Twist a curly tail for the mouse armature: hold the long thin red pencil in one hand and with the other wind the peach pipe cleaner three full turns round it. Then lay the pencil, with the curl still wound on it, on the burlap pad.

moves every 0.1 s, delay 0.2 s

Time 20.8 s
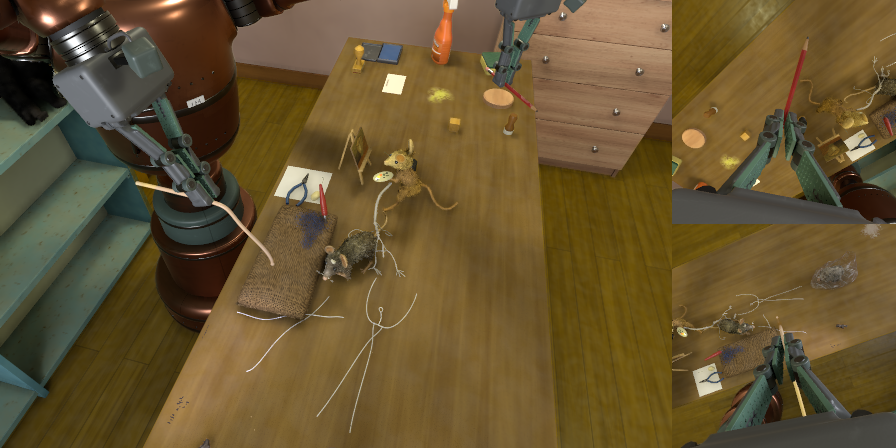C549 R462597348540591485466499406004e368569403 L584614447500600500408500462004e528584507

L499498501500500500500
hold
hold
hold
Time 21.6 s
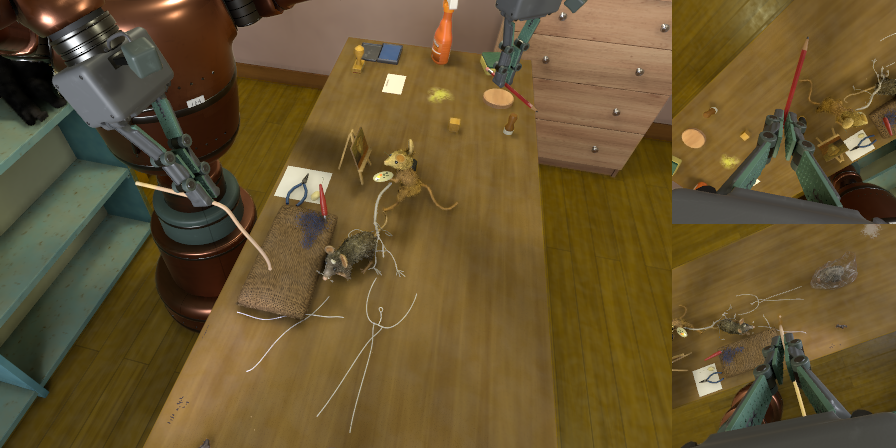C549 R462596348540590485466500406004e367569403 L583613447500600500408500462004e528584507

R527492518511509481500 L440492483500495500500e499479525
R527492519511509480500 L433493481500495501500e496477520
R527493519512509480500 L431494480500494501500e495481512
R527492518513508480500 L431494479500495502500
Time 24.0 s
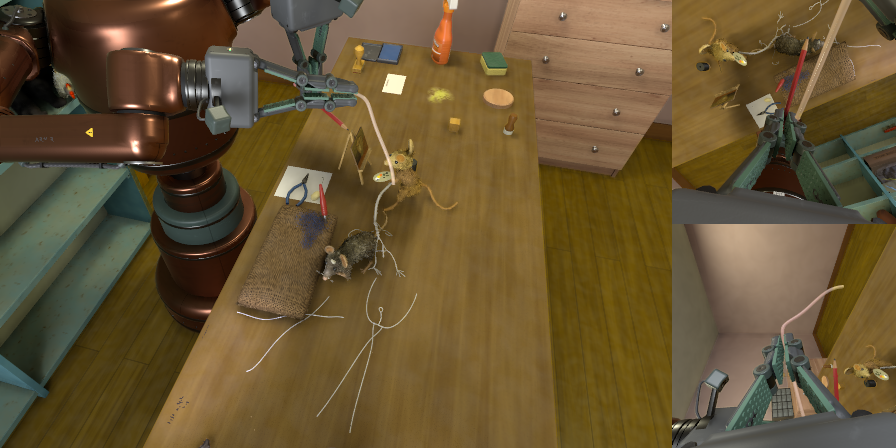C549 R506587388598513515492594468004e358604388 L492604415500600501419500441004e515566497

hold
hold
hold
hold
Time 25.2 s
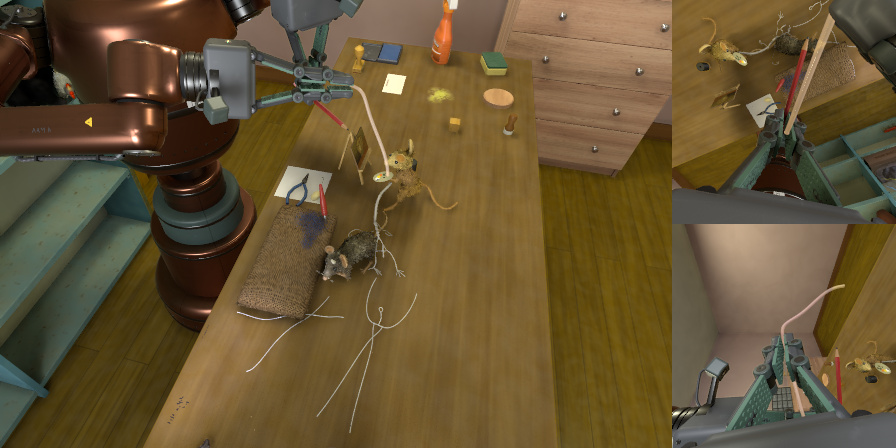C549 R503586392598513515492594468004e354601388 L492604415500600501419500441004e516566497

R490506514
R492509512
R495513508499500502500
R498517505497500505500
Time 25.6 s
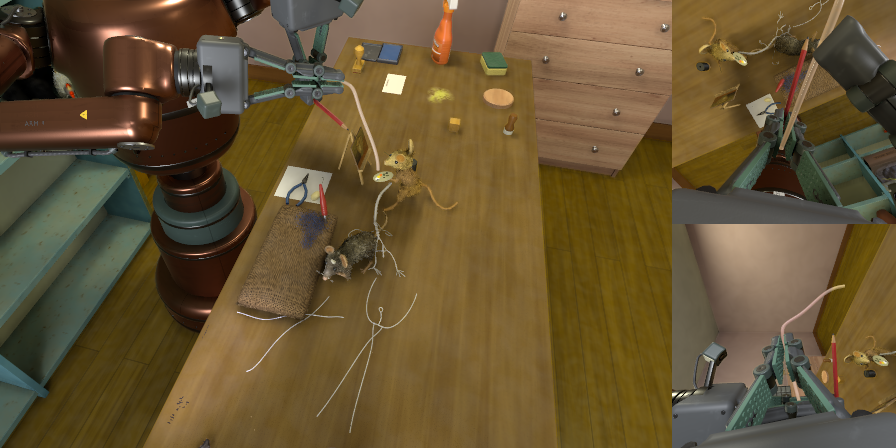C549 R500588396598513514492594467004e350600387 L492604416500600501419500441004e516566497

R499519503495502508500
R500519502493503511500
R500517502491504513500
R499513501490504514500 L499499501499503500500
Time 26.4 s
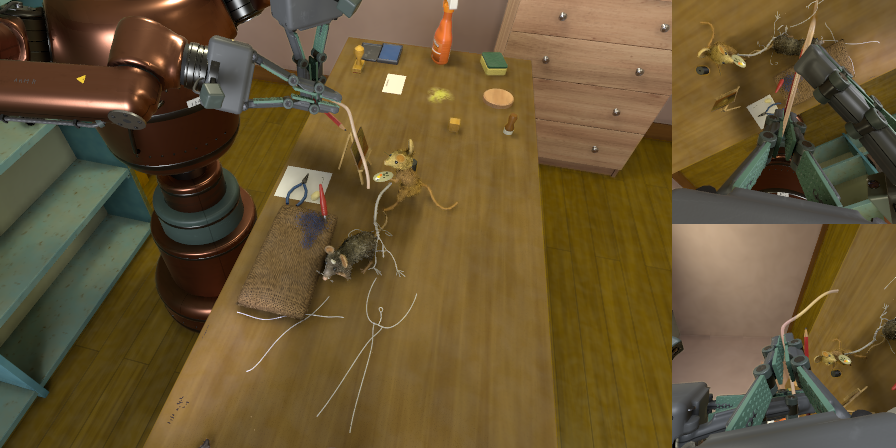C549 R499597398594533507473585456004e350582392 L492604416500600500412500453004e515565497

R492500500498501502500 L499500499500556500500e499499500
R493501502500501503500 L500499500500556500500
R494505503505501507500 L500499501500556500500e500500500
R494510501512500511500 L500499501500556500500e500499501
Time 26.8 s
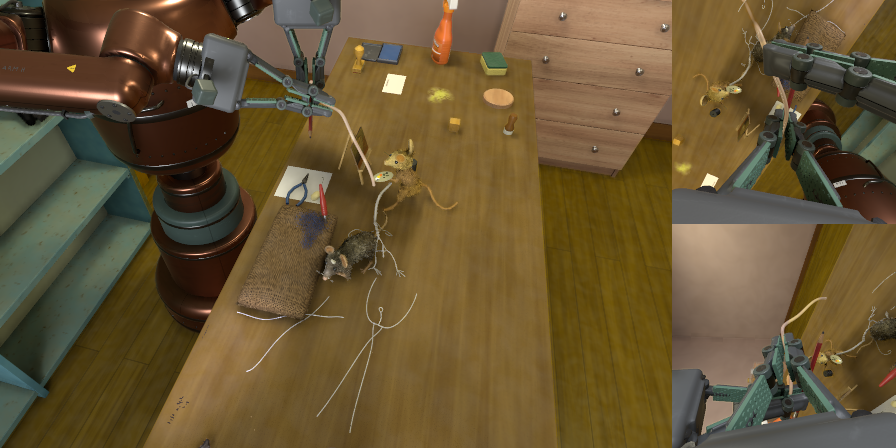C549 R496598397593536505470584455004e348579393 L492604415500600500401500512004e515565497

R495514501517500515500 L500500500500556500500
R496516502519500516500 L500500500500554500500e501502499
R497517503520500516500 L499500500500539500500
R498517502520500516500 L499499501500522500500
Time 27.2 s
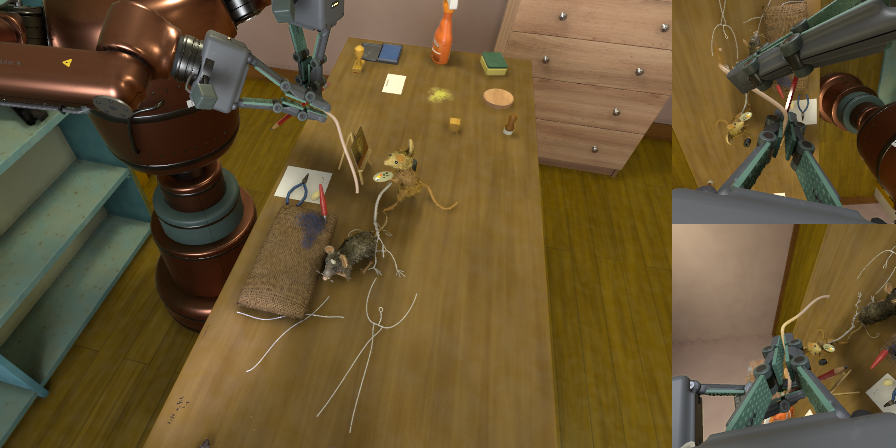C549 R495602398587548511458585467004e350578393 L492604415500600500426500567004e516566497

R498517502520500515500
R498518502521500515500
R498518502521500515500
R498518503521501515500
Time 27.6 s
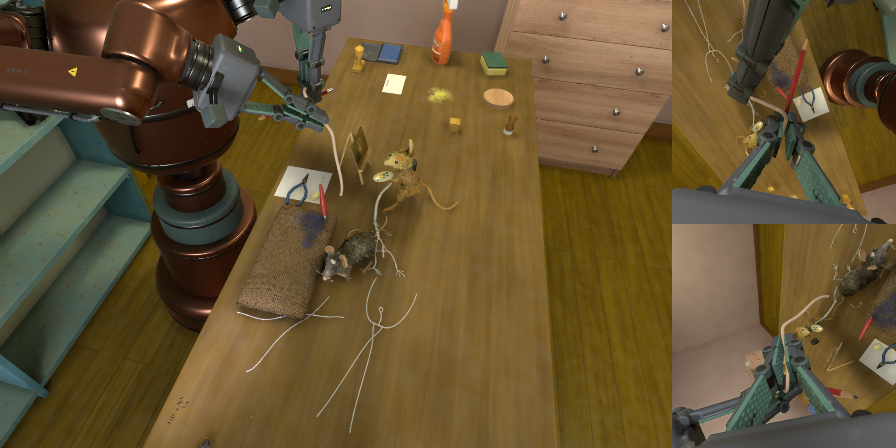C549 R494607399577559524443581486004e356580394 L492604415500600500440500580004e516566497

R497517504520500515500
R496516507520500515500 L500500500500500500500
R495514507520500515500
R494514508520500514500 L500500500
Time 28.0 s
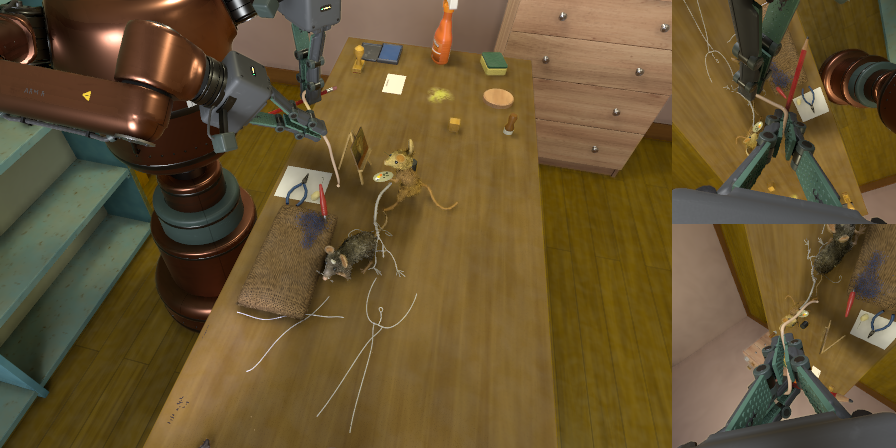C549 R493612400567564538430571503004e364583395 L492604416500600500440500580004e516566497

R496509506514500510500
R497505504508500505500
hold
hold
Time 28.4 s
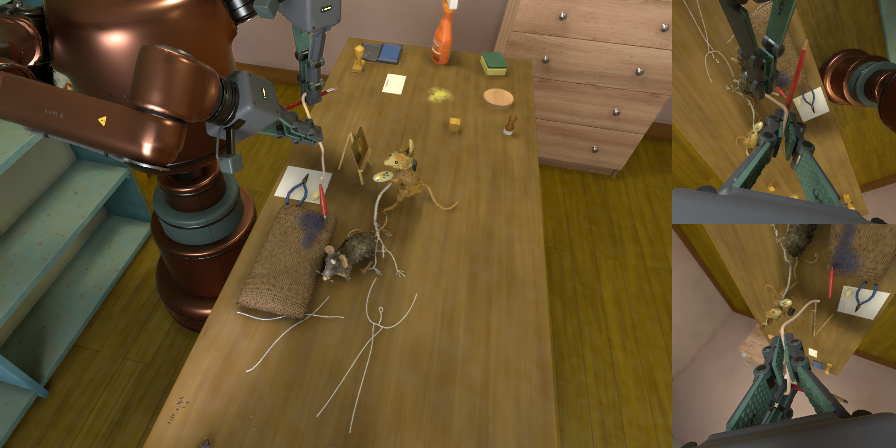C549 R492616402558564549421560515004e370587396 L492604415500600500441500580004e516566497

hold
hold
hold
R500500499500500500526
R499501498
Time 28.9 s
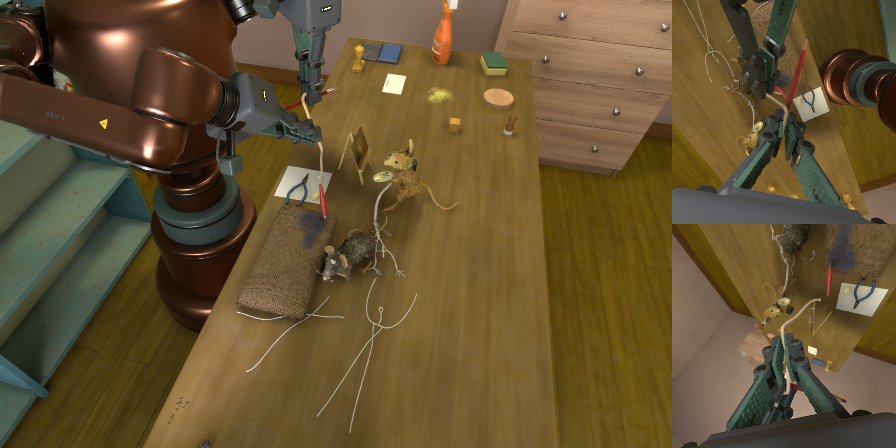C549 R492616402558564550421560515004e370587396 L492604415500600500441500580004e516566497

R499502495
R498503492
R497504486496500496500
R496506483493499491500
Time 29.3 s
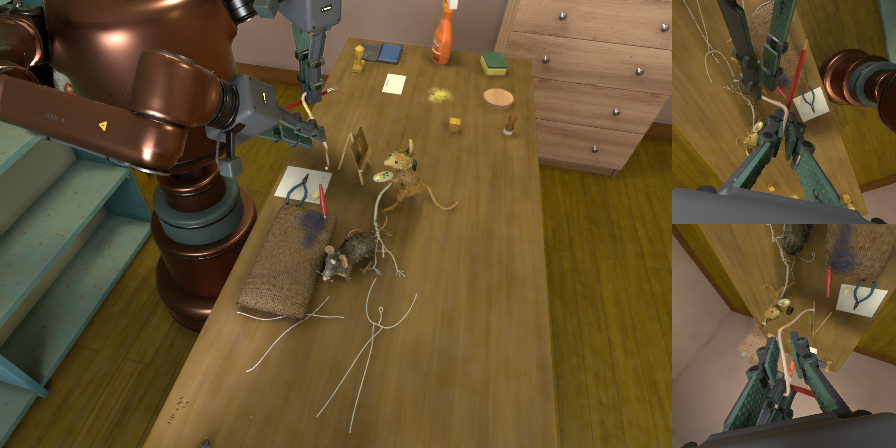C549 R491617400558564550421560515027e371587396 L492604415500600500441500580004e516566497

R495508482489499486500
R493510485487498484500
R493511490485498483500e463510486
R493513495484498483500
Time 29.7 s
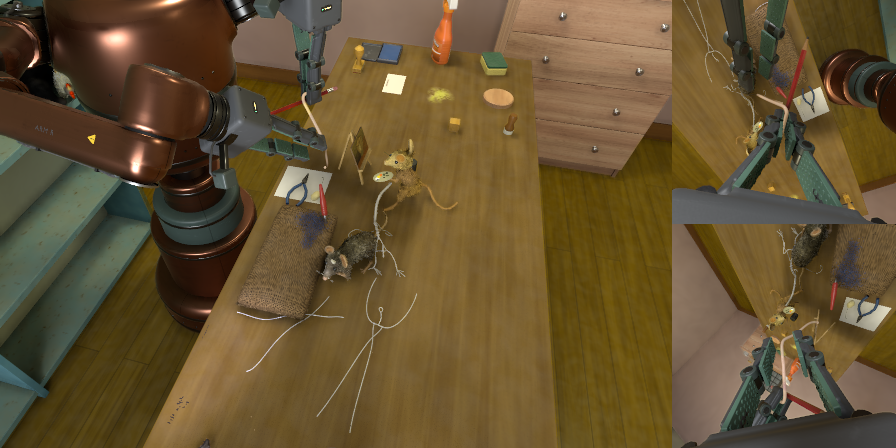C549 R490619395565561544429570508030e364590393 L492604415500600500441500580004e516566497

R493514501483499483500
R493516505482499484500
R492517510482500484500
R491519514482500485500
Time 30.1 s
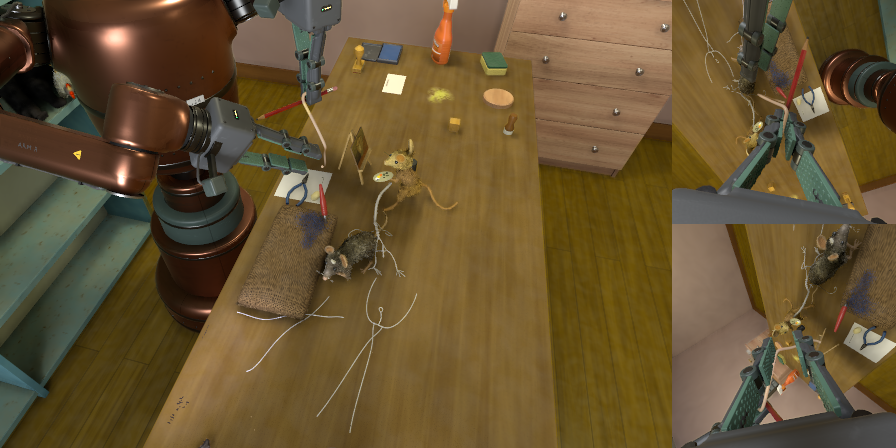C549 R488624394576555535443582493030e352594389 L492604415500600500441500580004e516566497

R491520519482500485500
R491520521482500486500
R491519522481500486500
R492519522481501487500
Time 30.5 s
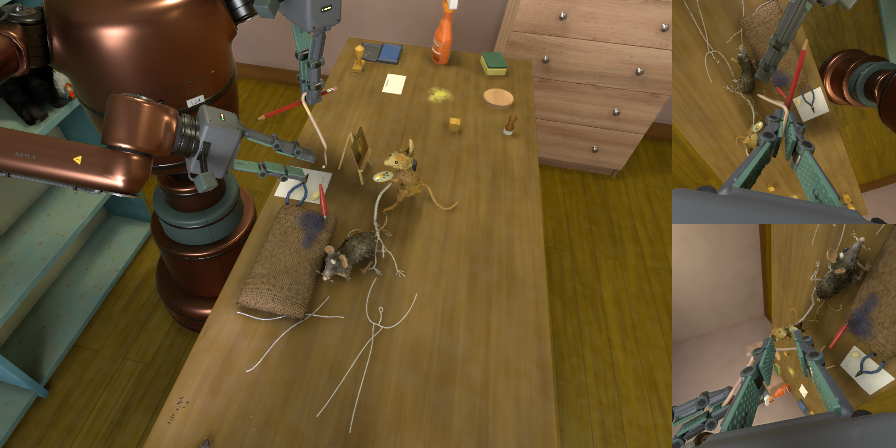C549 R485630399585547524458588476030e342599386 L492604415500600500441500580004e516566497

R492519522480501488500
R492519522480502488500
R492518523480502489500
R492518523480502489500
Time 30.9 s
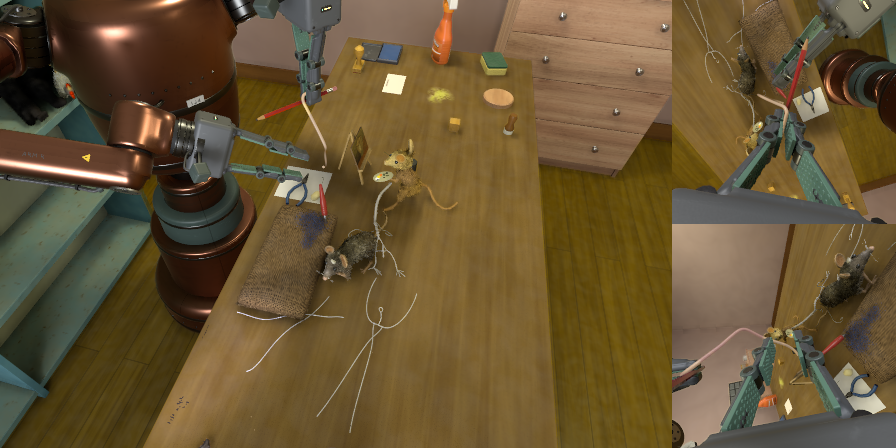C549 R483637406591538513470586458030e337599386 L492604415500600500441500580004e516566497

R492517524480503490500
R492518522479504490500
R491518520479505491500
R491518517479506492500
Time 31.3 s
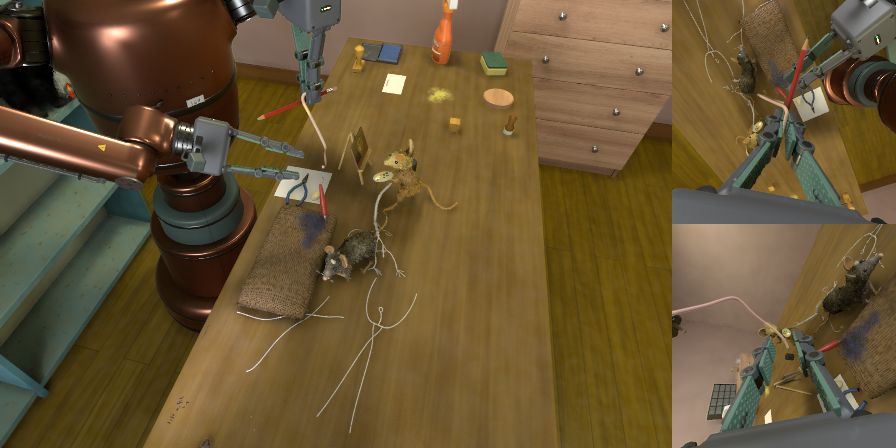C549 R480643414596528503480578440030e344581391 L492604415500600500441500580004e516566497

R491516516480506493500
R493514514483505494500
R495509510489504496500
R497505505494502498500
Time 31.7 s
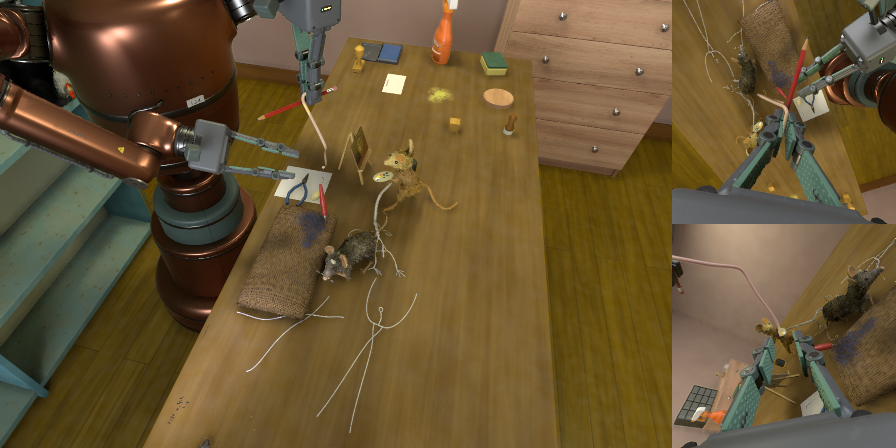C549 R477648419598519493482564425030e355576395 L492604415500600500441500580004e516566497

hold
R499500500
hold
hold
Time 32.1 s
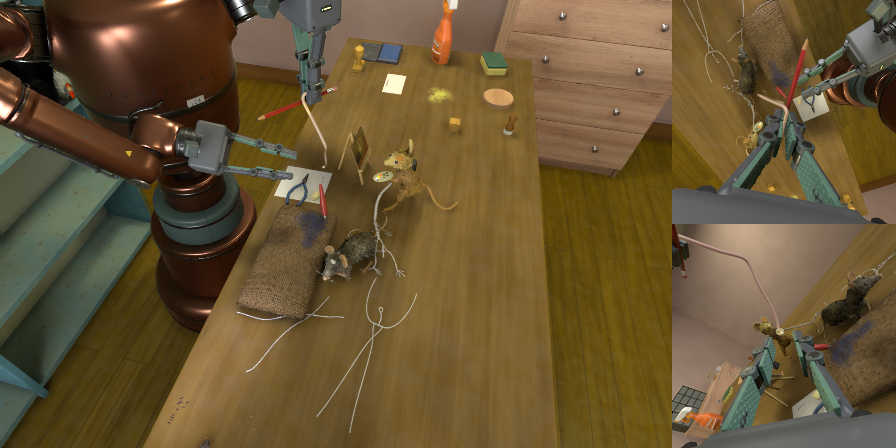C549 R477649420598516490482561422030e358577395 L492604415500600500441500580004e516566497

hold
R514496500501502500500e513497505
R528494500502504500500e526495510
R540493500503506500500
R542495499503507500500
R535497497503506500500
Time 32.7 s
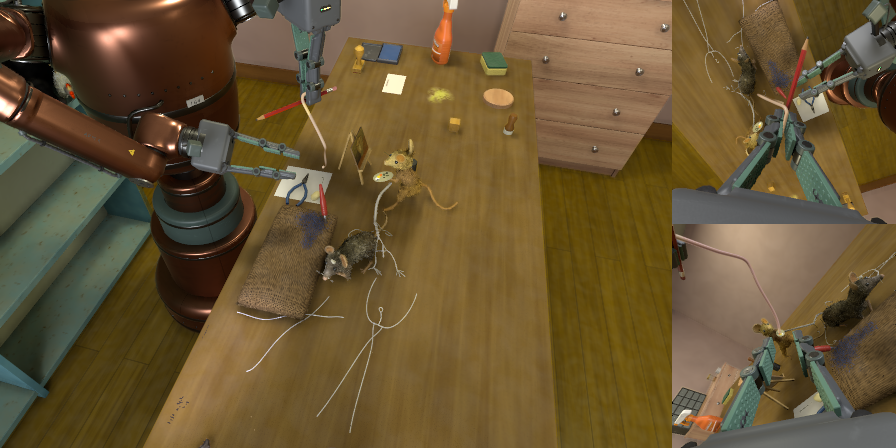C549 R482648420598516488480562424030e364576398 L492604415500600500441500580004e516566497

R526499496502505500500
R516500497
hold
hold
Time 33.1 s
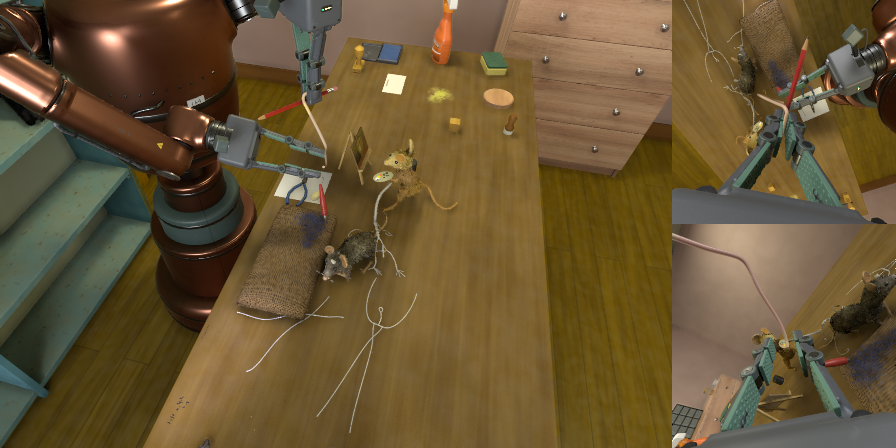C549 R493648419597517482475564427030e372577401 L492604415500600500441500580004e516566497

R500500500
hold
hold
R500500500500500500470
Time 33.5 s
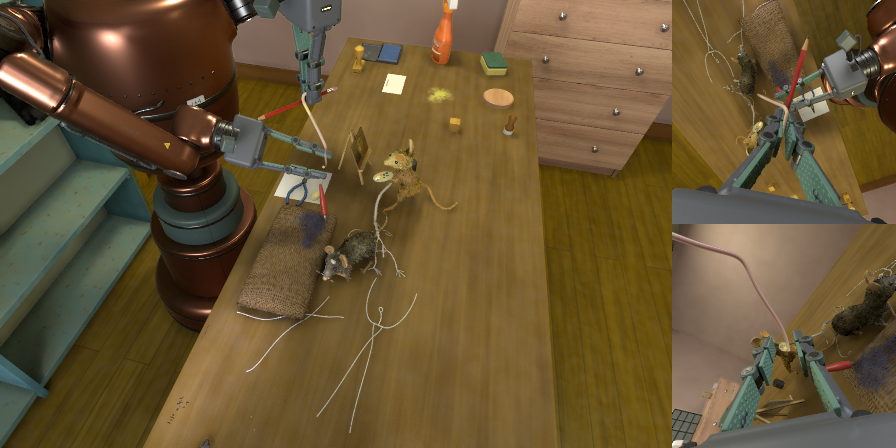C549 R494648419597517481475564427030e373578401 L492604415500600500441500580004e516566497

hold
hold
hold
hold
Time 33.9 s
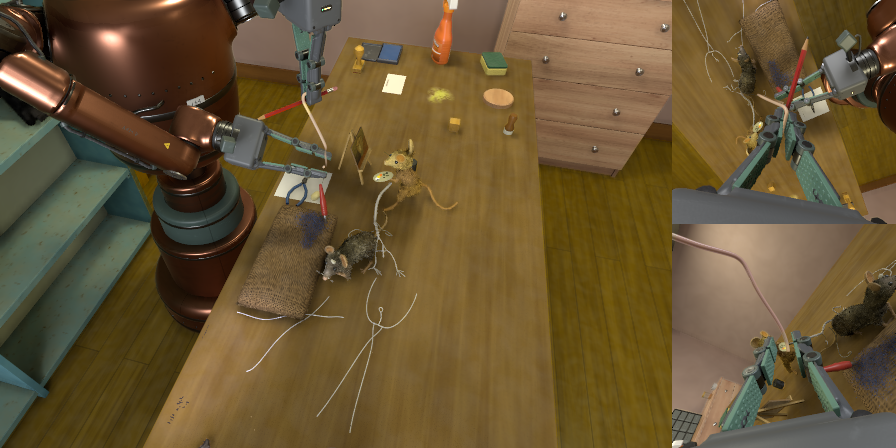C549 R494648419597517481475564427019e373578401 L492604415500600500441500580004e516566497

hold
hold
hold
hold
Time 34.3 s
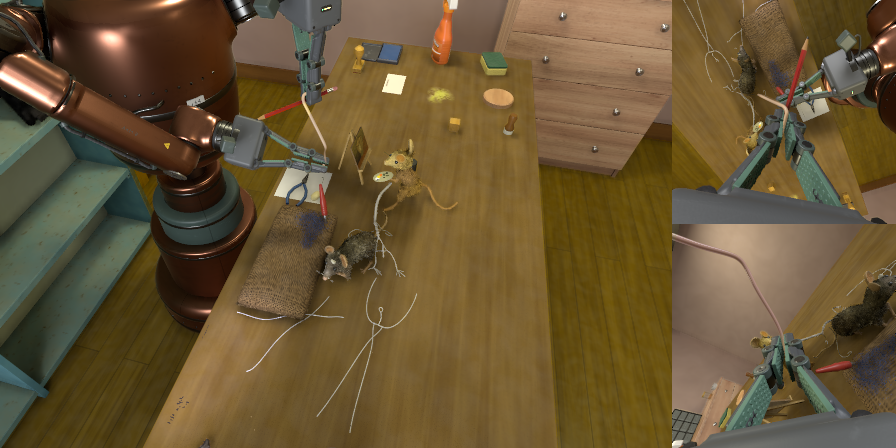C549 R494648419597517481475564427004e373578401 L492604415500600500441500580004e516566497

hold
hold
hold
R490499502496494503500e489492499 L505499499
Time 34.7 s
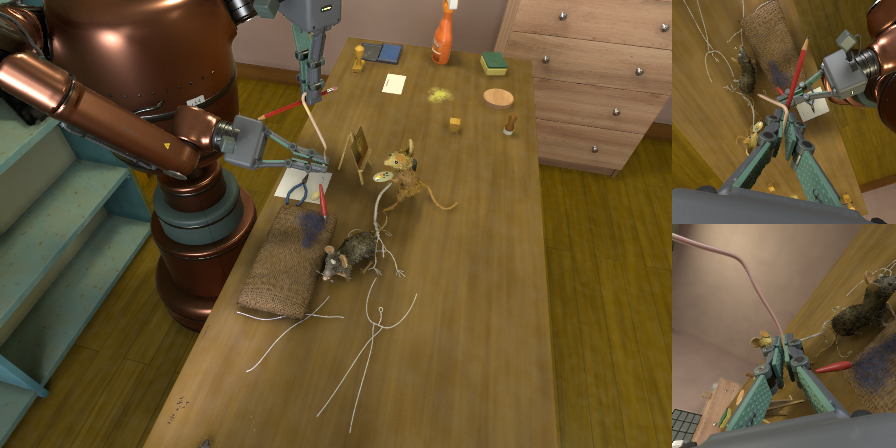C549 R494648419597517481475564427004e373578401 L492604415500600500441500580004e516566497

R480499504493489506500e477484498 L511500497e499497502
R470498506489484509500 L516500495e498495502
R467497507488482510500 L517501494e498495502
R467494508487481511500 L517502493e499498500
R469492508487480511500 L517504493
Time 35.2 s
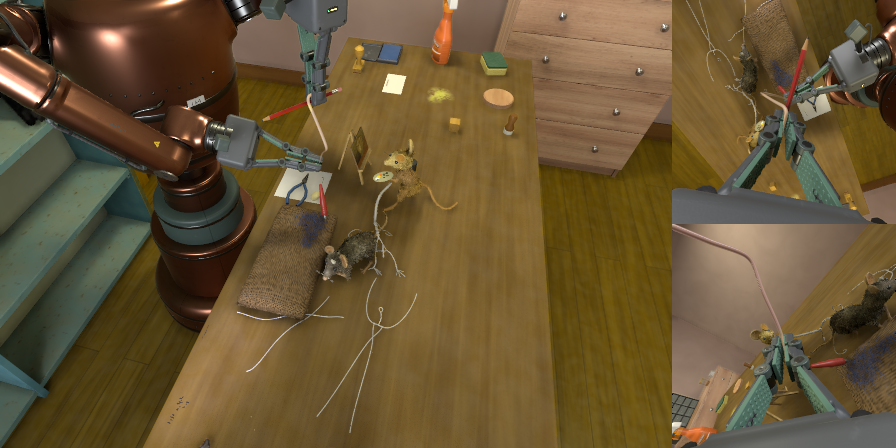C549 R488648420597522491480557420004e364572400 L495604415500600500441499580004e515565497

R471489509487480512500 L517506493
R473488509487480511500 L515507493
R478488507488483510500e444535477 L512507494
R482489504490486509500 L509506495
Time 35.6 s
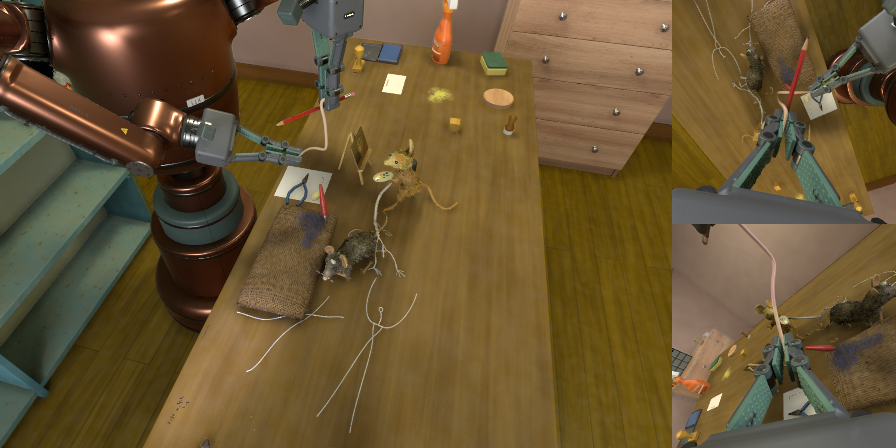C549 R479645423594533508493543410004e349569397 L501605412500600500441500580004e516566496

R486489501491489507500 L508506495
R486486500491488507500 L507507495
R485482503489486508500 L508509494
R485478506488483509500 L508511495
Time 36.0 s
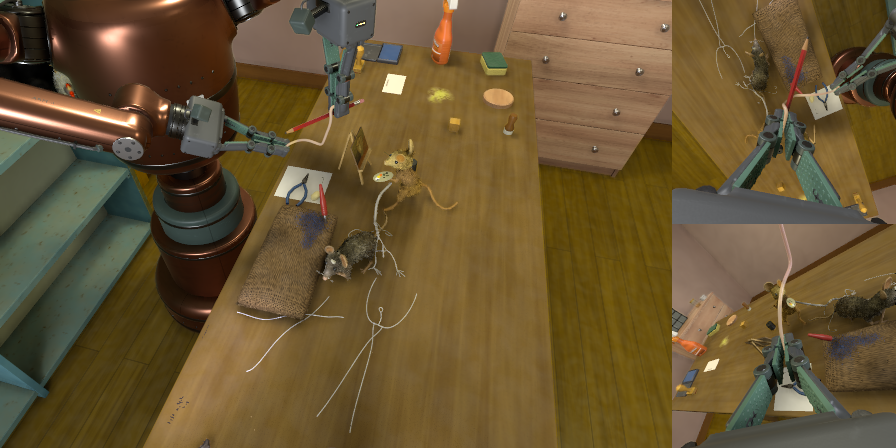C549 R473641425588543518504531405004e334588388 L504608411500600500440500580004e516568495

R486474507487481510500 L508513495
R488473506487480510500 L507515495
R491472506488480511500 L505516495
R493470505488480511500 L504516496
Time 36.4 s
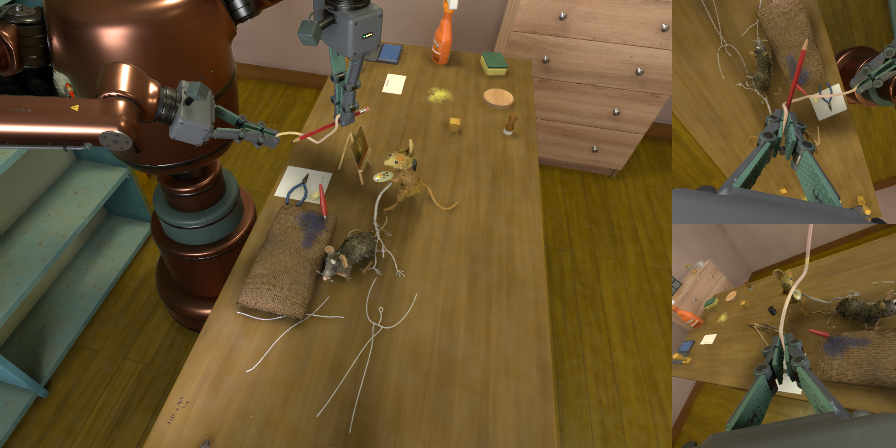C549 R468635426579555526518519404004e332595387 L507611409500600500441500580004e517570494

R496469503487481511500 L503516497
R499469502487481511500 L502516498
R502468500487481511500 L500517499
R504468497487481511500 L498517501e503503502
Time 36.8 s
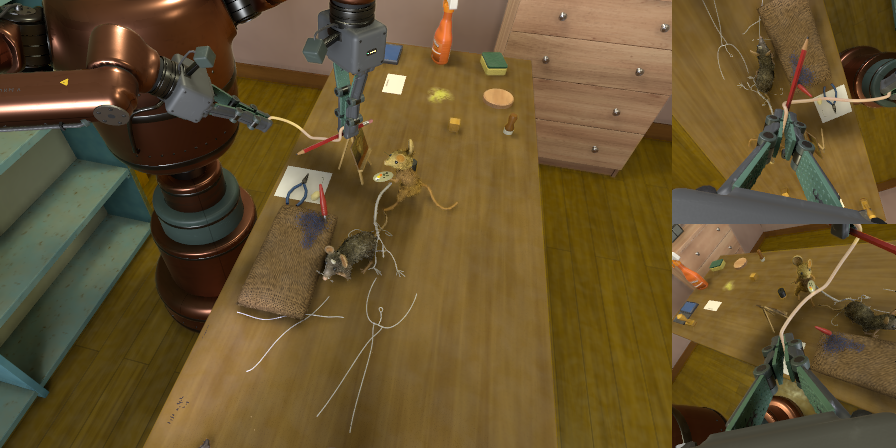C549 R466625427566568533538509408004e339590388 L508617407500600500441500580004e518572494

R506466495488483510500 L496519503
R510462490490486507500 L494521506
R513458483 L492523511
R518458475 L489525516
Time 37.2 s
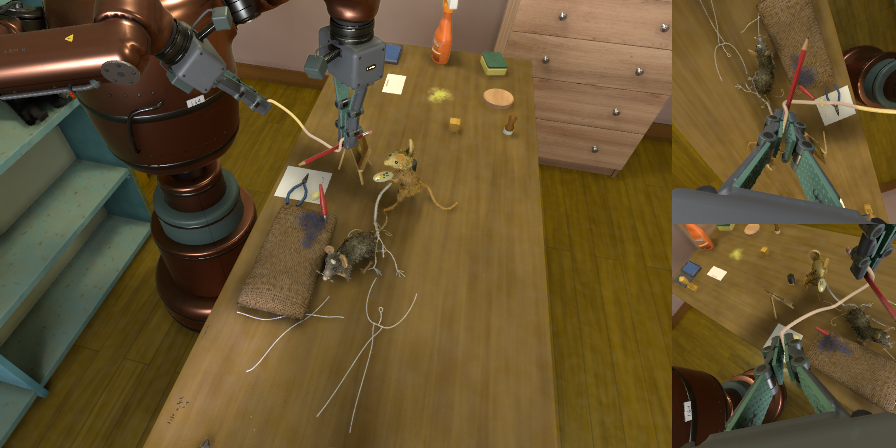C549 R467615426550579535555502417004e352581392 L508622407500600500441500581004e519574495

R522461468 L486523520
R525469462 L483518523
R528478458 L483513526
R530489456499501500500 L482507528
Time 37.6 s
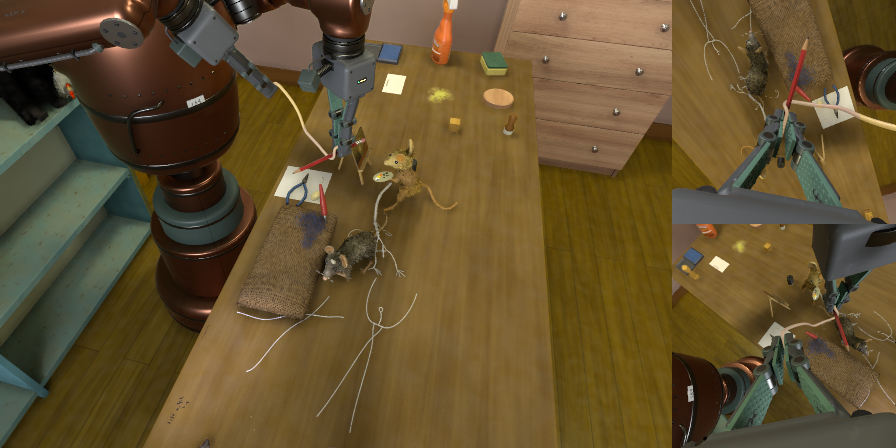C549 R473602418546581535560501420004e362577397 L504630412500600500441500580004e522576500

R531499455 L481501528e505494521
R531509456 L481494527
R530519458 L481488525
R527528463 L482483523
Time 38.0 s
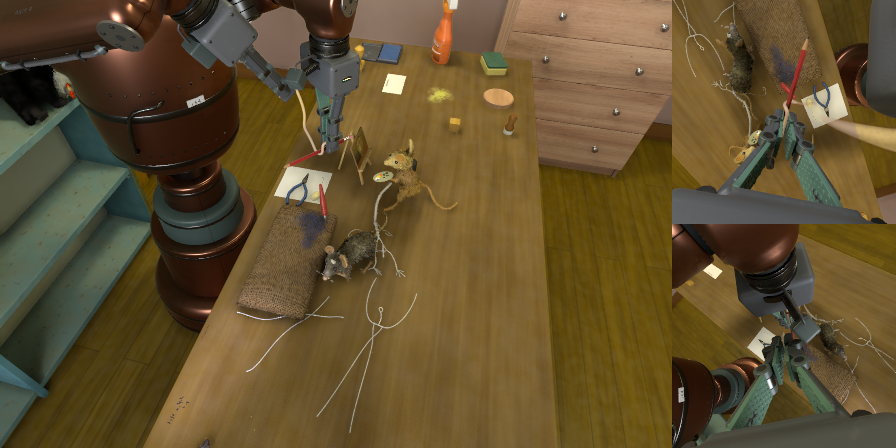C549 R483598404546582535560501420004e377578403 L498632421500600500441500580004e524575507

R524537468 L485478520
R519543474 L488473516
R514548480 L491470512
R508551488 L494468507
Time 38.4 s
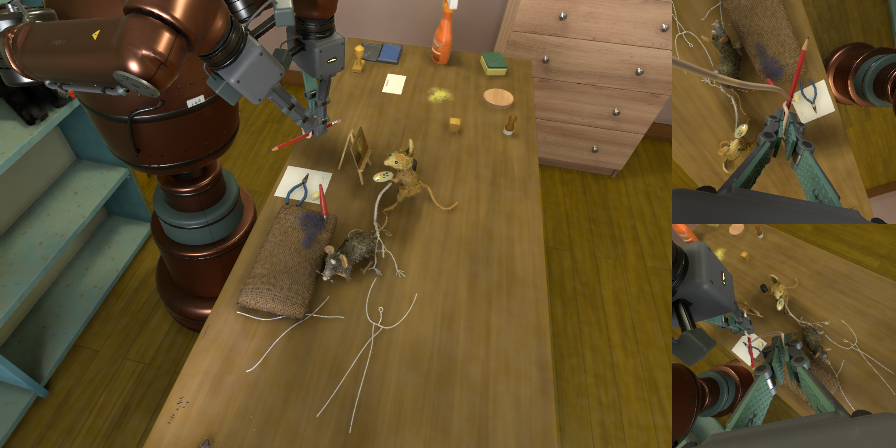C549 R492607393546582535560501420004e392586410 L493627428500600500440500580004e524572511

R502552496 L498468502
R496552505 L502468496
R490548513 L505470492e492490492
R485544520 L508472488e491490489
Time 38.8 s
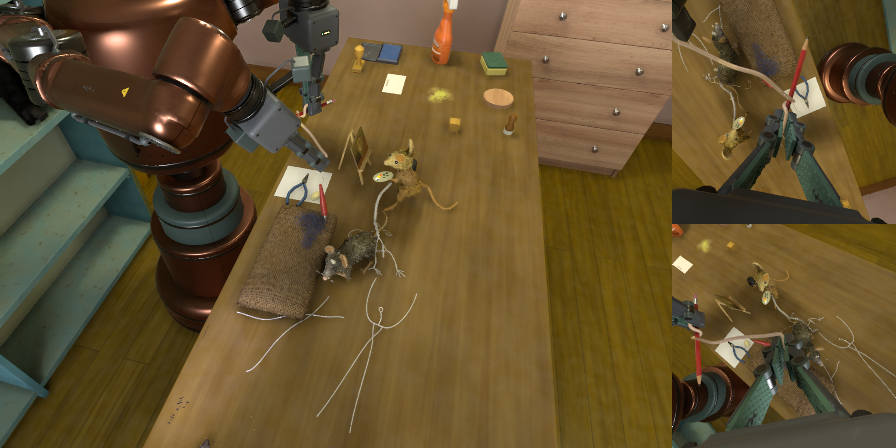C549 R495623389546582534559500419004e389594405 L491617430500600500440500580004e523569512

R480538527 L510476484e490490487
R476531533e455506477 L513480481
R473523537e456501481 L515485478
R471514540e459497485 L517491477
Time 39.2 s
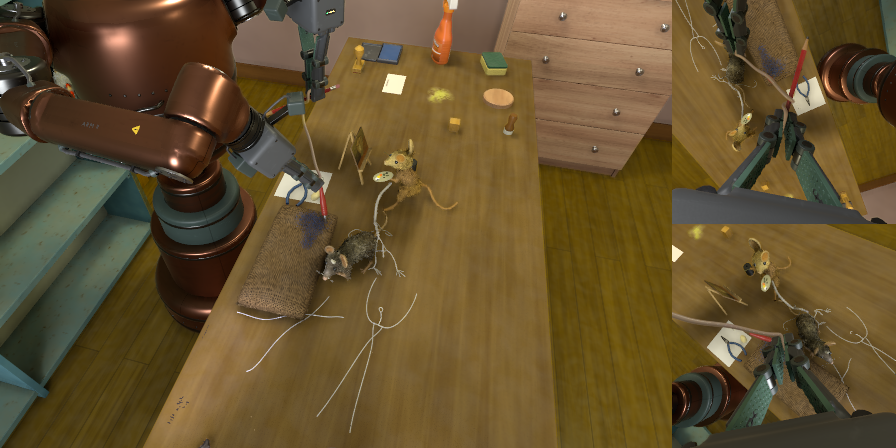C549 R491637395547582534559500419004e375599395 L494608426500600500441499580004e520566507

R470504541 L517497476
R471495540 L517503476
R473486538 L516508477
R475477535 L515513479
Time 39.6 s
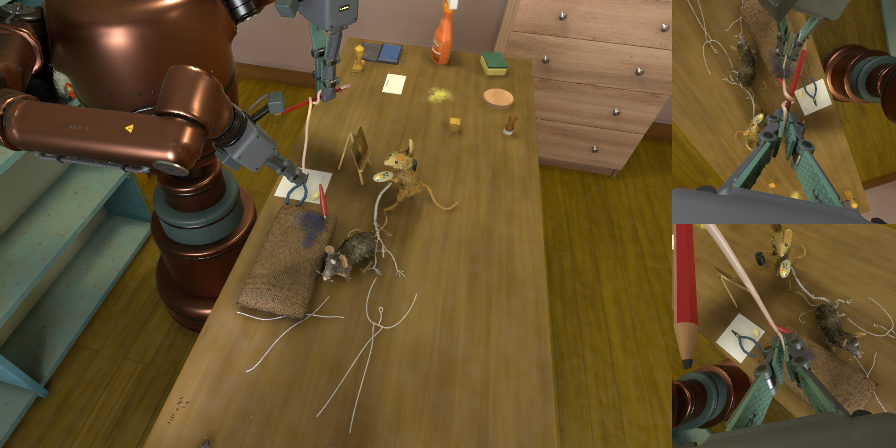C549 R481642408547582533559499419004e362597391 L499606419500600501441499580004e518566501

R478470531 L513517482
R482464526 L511521486
R487459520 L508524489
R491456513 L505527493
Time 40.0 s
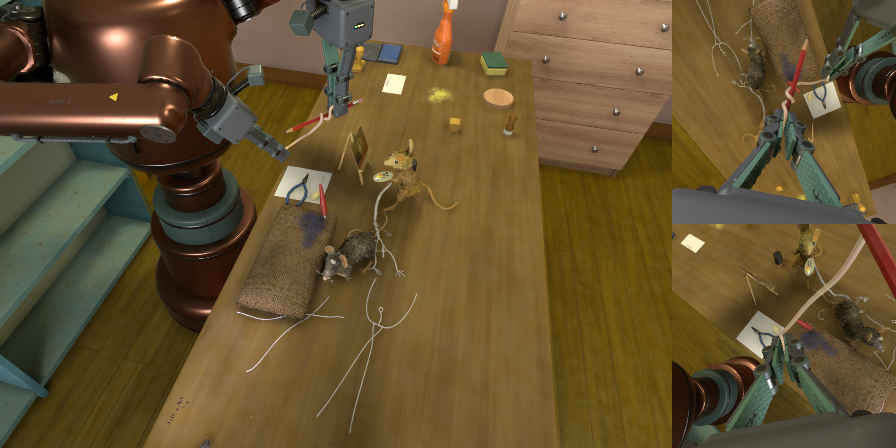C549 R473635418547582534559499419004e355591390 L504610412500600501441499581004e517569496

R496455506 L502527497
R501455498 L499527502
R506456491 L496526506
R507464490 L495521507
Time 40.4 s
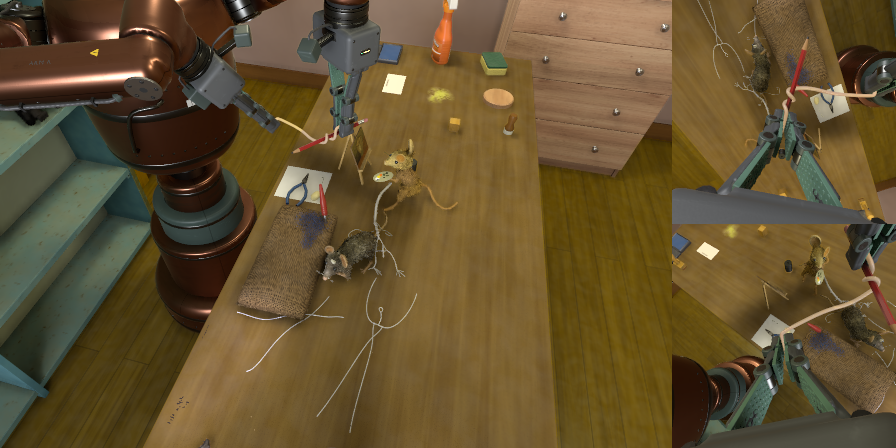C549 R471621422547582534559500419004e355584392 L506619410500600500441500581004e519573496

R506477493 L496513505
hold
hold
R499498500 L500501500
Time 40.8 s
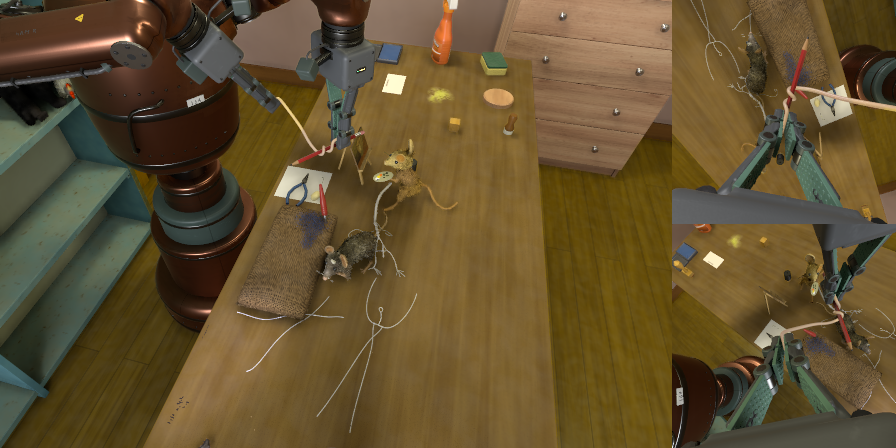C549 R473610419546582534559500419004e359580394 L505625412500600500441500581004e521575498

hold
R500498499 L500502501
R505490492 L497506506e501498505
R511482483e516494507 L493511511
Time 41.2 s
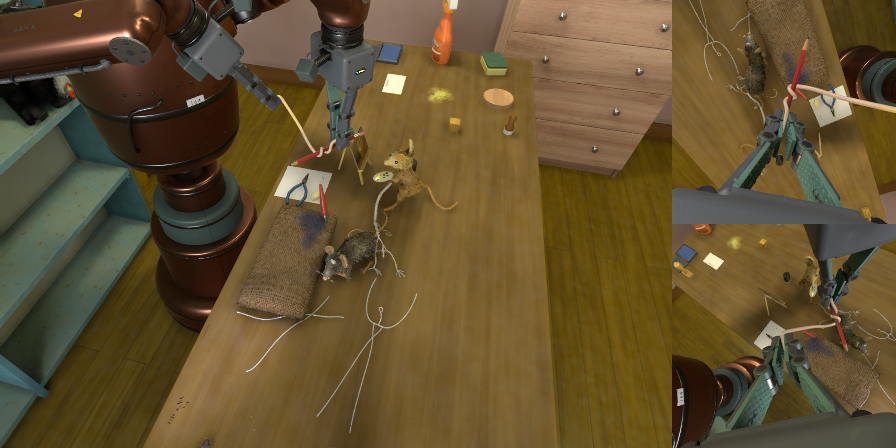C549 R473610419546582534559500419004e359580394 L505625412500600500441500581004e521575498

R518479475e524493510 L489512516
R522482470e529494512 L487510519
R524488467 L486506521
R523496466 L485503522
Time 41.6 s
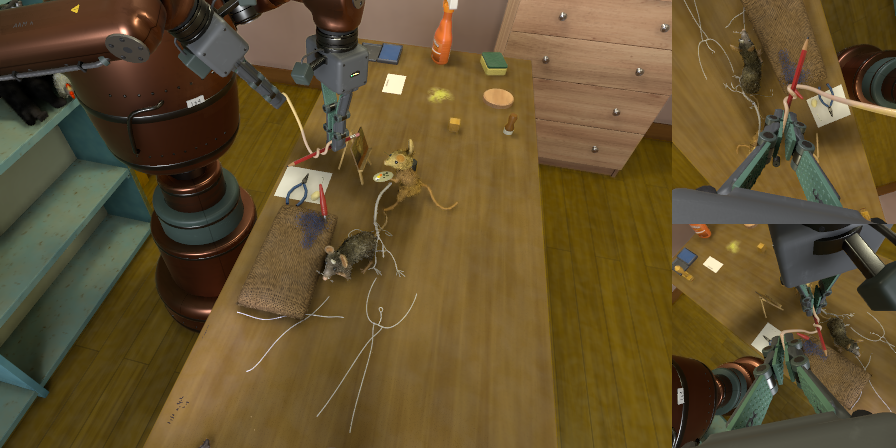C549 R478604413546582535559501420004e365579397 L502628415500600500441500580004e522574502

R523505466 L485497521
R522512468 L485492520
R520519471 L487487518
R518525474 L488484516
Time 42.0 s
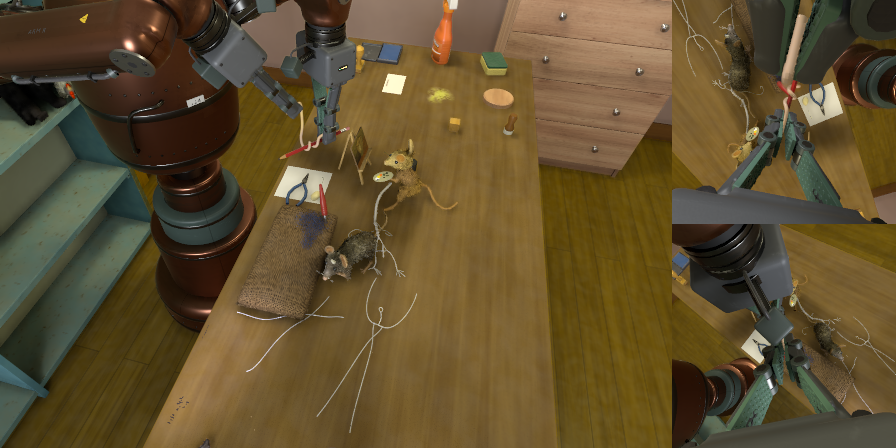C549 R485605402546582535560501420004e376581401 L497628422500600500440500580004e524574507

R514531479 L490481512
R511535484 L493479510
R506537491 L496477506
R502538496 L498476503
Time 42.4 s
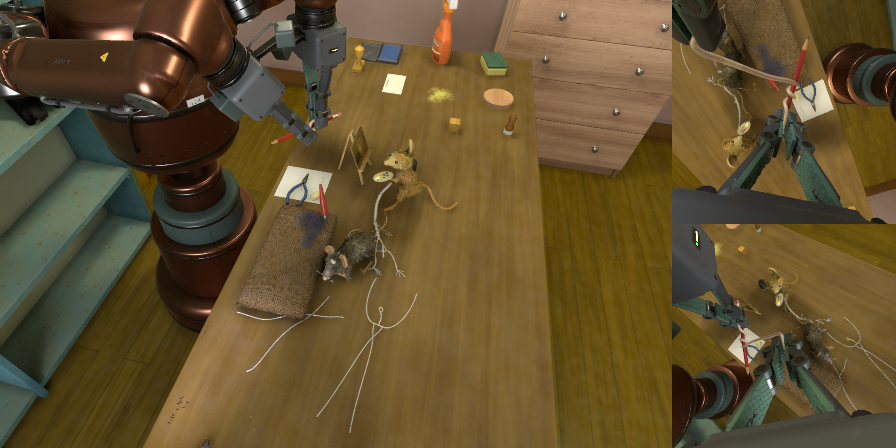C549 R491614395546582535559501420004e383587403 L494623427500600500441500580004e524571510

R497538503 L500477499
R494536508 L502477495
R490532514 L505479491
R487528519 L507481489e492492491
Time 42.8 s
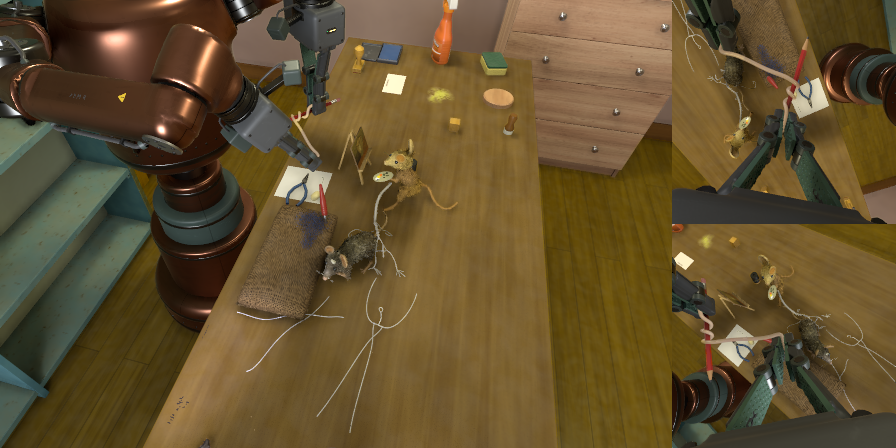C549 R491626394546582534559500419004e380593399 L494615427500600500440500580004e522569509

R483523523 L509485487
R481518526e470503487 L510488485
R480511528e473498489 L511492484
R480505528e474496492 L512497483
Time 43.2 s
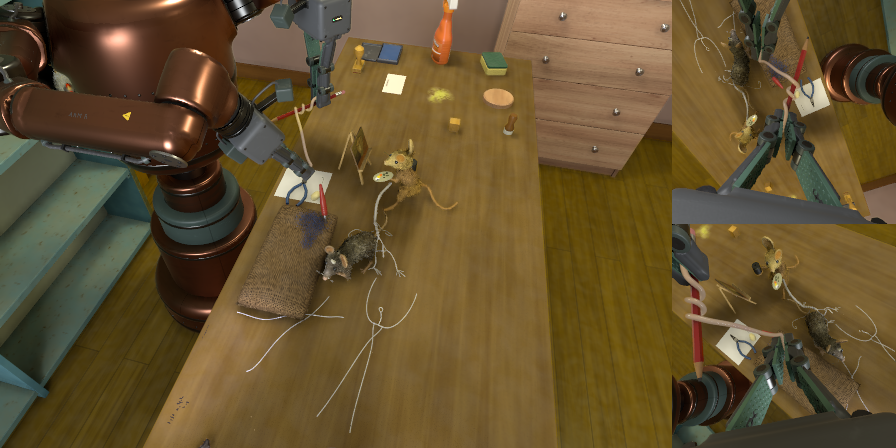C549 R486634401547582534559500419004e371596394 L497610423500600500441499580004e520567506

R480499528e476494494 L512501484
R480492527e478492496 L512505484
R482486525e482489497 L511508485
R484480523e487486500 L509511486
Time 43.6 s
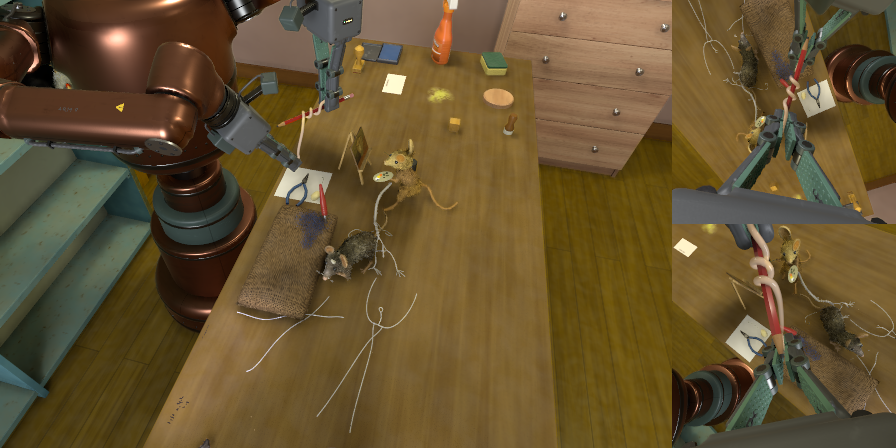C549 R480635410547582534559500419004e363594391 L500610417500600501441499581004e519568501

R487476519e489485501 L508513489
R490472515e494483503 L506516491
R493470510e497483504 L504518495
R496469506 L502519497
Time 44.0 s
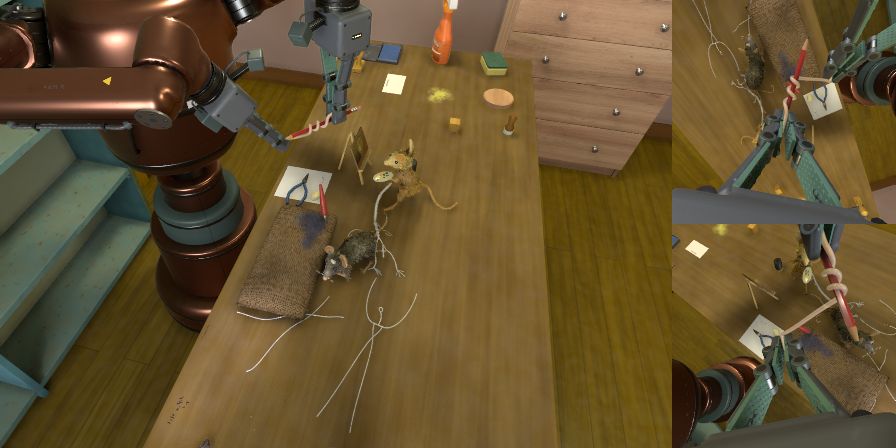C549 R475628416547582534559500419004e358589391 L503614413500600501441499581004e519570499

R499469501 L500519501
R503470496 L498518503
R506472491 L496516506
R509474488 L494514508
